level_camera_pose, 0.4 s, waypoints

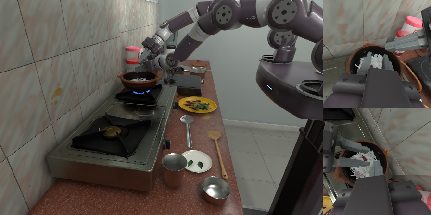R -105 231 1001, -61 70 -37, -77 -44 46, 0. L -100 257 954, -73 36 58, 62 0 78, 34. Base. Camera 511, 1 44 90, 100 -2 0
R474558500439570463423456546000 L475564489427536558562500578034 B500500500

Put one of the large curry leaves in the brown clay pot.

R474558500439570463423457546004 L476556482426538556561500580034
